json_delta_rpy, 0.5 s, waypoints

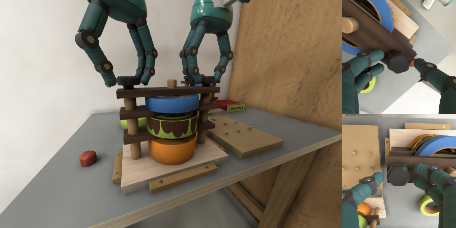R 403 -226 1012, 0 0 -100, 0 100 0, 45, tips 0 -32 146, 12 31 147, -12 30 147. L 415 -57 1010, 0 1 -100, -52 86 1, 44, tips 0 31 146, 12 -30 146, -12 -30 146. Base. Head -25 18. Camera 188 -39 1011, 86 -39 -32, -42 -91 0

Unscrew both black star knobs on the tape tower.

{"right": {"position": {"x": -1.4, "y": -0.9, "z": -0.8}, "rotation": {"roll": 0.0, "pitch": 0.0, "yaw": 1.5}, "grip": 0.09, "thumb": {"thumb_x": 0.0, "thumb_y": 24.9, "thumb_z": -6.7}, "index": {"index_x": 0.0, "index_y": -20.3, "index_z": -4.4}, "middle": {"middle_x": 0.0, "middle_y": -20.0, "middle_z": -4.3}}, "left": {"position": {"x": -0.9, "y": 0.3, "z": 1.4}, "rotation": {"roll": 0.1, "pitch": 0.1, "yaw": 2.0}, "grip": 0.09, "thumb": {"thumb_x": 0.0, "thumb_y": -22.4, "thumb_z": -5.7}, "index": {"index_x": 0.0, "index_y": 17.1, "index_z": -3.4}, "middle": {"middle_x": 0.0, "middle_y": 17.3, "middle_z": -3.4}}}
